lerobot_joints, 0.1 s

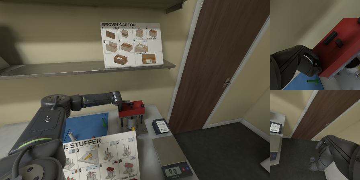R joints 129 68 -108 118 82 -75 51, 493 -270 509, 0 0 -100, 100 0 0, 17, tips 14 19 90, 14 60 91, 5 37 63, -9 34 55, -18 33 50. L joints 79 66 -96 89 48 -60 77, 571 439 252, 0 0 -100, -79 -61 0, 21, tips 13 -22 104, 21 -55 105, 5 -56 104, -8 -34 52, -17 -33 47. Torso joints 889. Base. Head 30 31. Camera 131 45 782, 74 43 -52, 50 -87 0
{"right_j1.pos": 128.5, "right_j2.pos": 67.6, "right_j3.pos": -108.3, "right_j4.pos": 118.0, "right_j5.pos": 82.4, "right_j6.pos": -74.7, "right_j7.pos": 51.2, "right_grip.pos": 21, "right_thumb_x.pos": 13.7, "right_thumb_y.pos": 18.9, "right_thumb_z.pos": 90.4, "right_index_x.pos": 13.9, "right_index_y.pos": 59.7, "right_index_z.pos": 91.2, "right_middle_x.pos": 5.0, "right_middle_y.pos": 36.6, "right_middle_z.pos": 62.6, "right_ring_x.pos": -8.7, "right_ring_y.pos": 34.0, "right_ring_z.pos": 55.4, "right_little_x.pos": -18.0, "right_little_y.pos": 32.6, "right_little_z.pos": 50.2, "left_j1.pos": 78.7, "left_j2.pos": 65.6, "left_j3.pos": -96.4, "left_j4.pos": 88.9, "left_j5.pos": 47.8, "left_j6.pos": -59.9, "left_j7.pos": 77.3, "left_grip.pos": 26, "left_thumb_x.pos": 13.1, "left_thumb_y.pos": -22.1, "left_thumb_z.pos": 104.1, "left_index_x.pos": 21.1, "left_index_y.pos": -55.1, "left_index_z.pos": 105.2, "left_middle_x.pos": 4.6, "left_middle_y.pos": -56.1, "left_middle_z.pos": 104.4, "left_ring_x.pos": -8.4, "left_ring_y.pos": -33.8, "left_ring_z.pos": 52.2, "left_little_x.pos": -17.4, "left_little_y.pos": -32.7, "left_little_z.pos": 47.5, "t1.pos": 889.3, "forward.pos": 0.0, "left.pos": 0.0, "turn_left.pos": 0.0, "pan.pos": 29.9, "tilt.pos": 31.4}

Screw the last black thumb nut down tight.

{"right_j1.pos": 128.2, "right_j2.pos": 67.7, "right_j3.pos": -108.5, "right_j4.pos": 118.2, "right_j5.pos": 82.0, "right_j6.pos": -74.4, "right_j7.pos": 51.5, "right_grip.pos": 20, "right_thumb_x.pos": 13.7, "right_thumb_y.pos": 18.8, "right_thumb_z.pos": 90.5, "right_index_x.pos": 13.9, "right_index_y.pos": 59.8, "right_index_z.pos": 91.3, "right_middle_x.pos": 5.0, "right_middle_y.pos": 36.7, "right_middle_z.pos": 62.9, "right_ring_x.pos": -8.7, "right_ring_y.pos": 34.1, "right_ring_z.pos": 56.0, "right_little_x.pos": -17.8, "right_little_y.pos": 32.6, "right_little_z.pos": 50.6, "left_j1.pos": 79.0, "left_j2.pos": 68.8, "left_j3.pos": -97.7, "left_j4.pos": 87.6, "left_j5.pos": 55.2, "left_j6.pos": -46.2, "left_j7.pos": 55.5, "left_grip.pos": 8, "left_thumb_x.pos": 15.8, "left_thumb_y.pos": -54.1, "left_thumb_z.pos": 90.1, "left_index_x.pos": 17.3, "left_index_y.pos": -37.5, "left_index_z.pos": 98.3, "left_middle_x.pos": 4.2, "left_middle_y.pos": -42.8, "left_middle_z.pos": 98.6, "left_ring_x.pos": -8.4, "left_ring_y.pos": -33.8, "left_ring_z.pos": 50.6, "left_little_x.pos": -17.4, "left_little_y.pos": -32.7, "left_little_z.pos": 45.5, "t1.pos": 892.5, "forward.pos": 0.0, "left.pos": 0.1, "turn_left.pos": 0.0, "pan.pos": 29.8, "tilt.pos": 31.4}
